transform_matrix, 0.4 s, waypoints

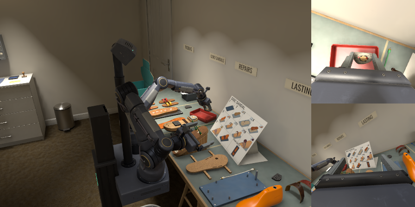R 264 -327 1183, 97 24 -7, 19 -90 -40, 110. L 728 358 927, 48 12 -87, 25 -97 0, 55. Base. Camera -255 -1152 1759, 31 86 -40, 93 -35 -4
right matrix: 0.158 0.188 0.969 0.264 -0.378 -0.896 0.235 -0.327 0.912 -0.403 -0.071 1.183; gripper: 0.110
left matrix: 0.841 0.249 0.480 0.728 0.216 -0.968 0.124 0.358 0.495 -0.001 -0.869 0.927; gripper: 0.055
base: 0.000 0.000 0.000

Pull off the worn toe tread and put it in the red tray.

right matrix: 0.157 0.188 0.969 0.263 -0.378 -0.895 0.235 -0.327 0.912 -0.403 -0.070 1.183
left matrix: 0.840 0.249 0.483 0.741 0.215 -0.969 0.126 0.359 0.499 -0.002 -0.867 0.905; gripper: 0.045
